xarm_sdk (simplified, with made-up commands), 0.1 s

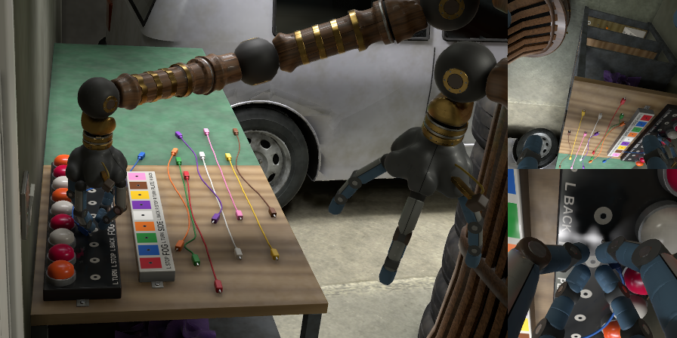R 843 -153 63, 1 -5 -100, 82 -57 3, 17, tips 0 -18 179, 18 0 179, -1 18 179, -17 0 178. L 395 368 322, 5 -20 -98, 53 83 -15, 195, tips 0 110 179, 110 0 179, 0 -110 179, -110 0 179. Base. Camera 892 1336 885, -23 -88 -42, -97 21 10
right.set_servo_cartesian([843.4, -152.8, 62.7, 178.0, 2.1, 54.8])
right.set_gripper_position(72)
right.move_thumb(0.0, -17.9, 178.8)
right.move_index(17.9, 0.3, 179.2)
right.move_middle(-0.7, 18.3, 179.1)
right.move_ring(-16.9, 0.3, 178.3)
left.set_servo_cartesian([394.5, 367.7, 322.1, -171.4, 8.4, 148.8])
left.set_gripper_position(850)
left.move_thumb(0.0, 109.8, 178.8)
left.move_index(109.8, 0.0, 178.8)
left.move_middle(0.0, -109.8, 178.8)
left.move_ring(-109.8, 0.0, 178.8)
base.move(0.0, 0.0, 0.0)

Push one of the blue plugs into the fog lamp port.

right.set_servo_cartesian([843.2, -152.7, 64.3, 178.0, 2.1, 54.8])
right.set_gripper_position(102)
right.move_thumb(0.0, -23.4, 178.8)
right.move_index(23.4, 0.3, 179.2)
right.move_middle(0.3, 23.3, 179.1)
right.move_ring(-23.4, 0.3, 179.3)
left.set_servo_cartesian([394.6, 367.9, 322.0, -171.5, 8.4, 148.8])
base.move(-0.1, 0.2, 0.0)
